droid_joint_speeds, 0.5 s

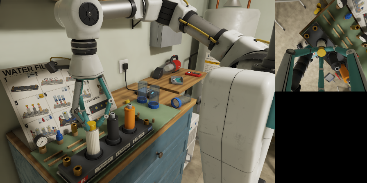R joints 119 5 -97 97 -65 83 -28, 361 152 153, 0 0 -100, 46 -89 0, 22, tips 0 -16 199, 16 9 199, -16 9 199. Torso joints 322. Base. Camera -37 363 433, 66 -65 -38, -70 -71 2

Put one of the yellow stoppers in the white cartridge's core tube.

[0.00, 0.00, 0.01, -0.01, 0.01, 0.01, -0.01, 0.86, 0.000, -0.022, 0.005, 0.028, 0.016, 0.011, -0.027, 0.016, 0.010, 0.000, 0.000, 0.000, 0.000]
